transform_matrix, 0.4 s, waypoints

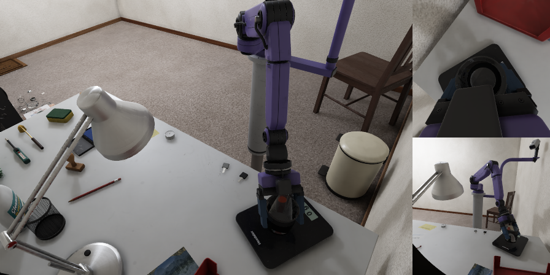R 515 347 74, 45 43 -78, 69 -72 0, 81. Camera 876 444 674, -55 -51 -67, -64 77 -6
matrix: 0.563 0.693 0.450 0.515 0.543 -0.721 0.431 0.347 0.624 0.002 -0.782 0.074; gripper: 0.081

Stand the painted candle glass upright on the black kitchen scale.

matrix: 0.563 0.693 0.451 0.514 0.542 -0.721 0.431 0.347 0.624 0.002 -0.782 0.058; gripper: 0.072
